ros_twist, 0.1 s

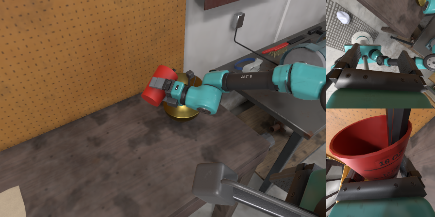R 745 -371 270, 99 14 -2, 4 -40 -91, 81. L 327 8 506, 30 -27 -91, -6 -96 26, 94. Camera 379 135 765, 41 -60 -69, -84 -54 -3

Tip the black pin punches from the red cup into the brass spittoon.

right_twist: {linear: {x: -0.030, y: -0.090, z: 0.023}, angular: {x: 0.29, y: 0.00, z: -0.13}}
right_gripper: {position: 0.071}
left_twist: {linear: {x: 0.000, y: 0.000, z: 0.000}, angular: {x: 0.00, y: 0.00, z: 0.00}}
left_gripper: {position: 0.094}
